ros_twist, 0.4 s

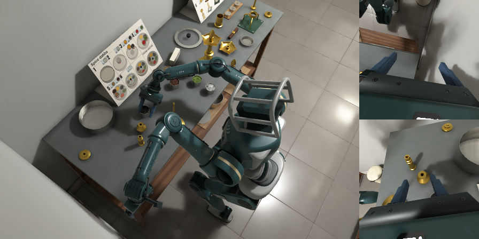R 539 157 921, -12 72 -68, 99 15 -1, 56. L 234 539 1030, 0 0 -100, 0 100 0, 110. Base. Camera -21 667 2201, 27 -40 -88, -81 -59 2

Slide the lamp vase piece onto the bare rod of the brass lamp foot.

right_twist: {linear: {x: 0.007, y: 0.066, z: -0.113}, angular: {x: 0.00, y: 0.00, z: 0.00}}
right_gripper: {position: 0.056}
left_twist: {linear: {x: 0.000, y: 0.000, z: 0.000}, angular: {x: 0.00, y: 0.00, z: 0.00}}
left_gripper: {position: 0.110}
cmd_vel: {linear: {x: 0.000, y: 0.000}, angular: {z: 0.000}}
